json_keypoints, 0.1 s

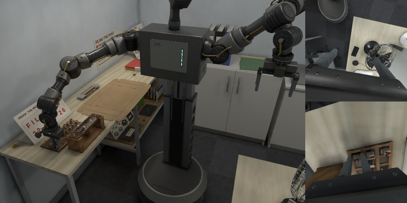R 567 -509 31, 0 0 -100, 4 -100 0, 25. L 354 525 501, 0 0 -100, 0 100 0, 110. Base. Camera 1315 448 976, -77 -36 -52, -41 91 -2
{"right": {"points": [567.5, -509.0, 151.1, 566.2, -486.8, 31.0, 568.2, -531.6, 31.1]}, "left": {"points": [354.2, 524.8, 621.3, 354.1, 589.8, 501.2, 354.1, 459.8, 501.3]}, "base": [0.0, 0.0, 0.000]}

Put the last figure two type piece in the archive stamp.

{"right": {"points": [567.4, -508.8, 150.9, 566.7, -495.2, 30.8, 567.8, -523.1, 30.9]}, "left": {"points": [354.0, 524.8, 621.3, 353.9, 589.8, 501.3, 353.9, 459.8, 501.3]}, "base": [0.1, 0.0, 0.000]}
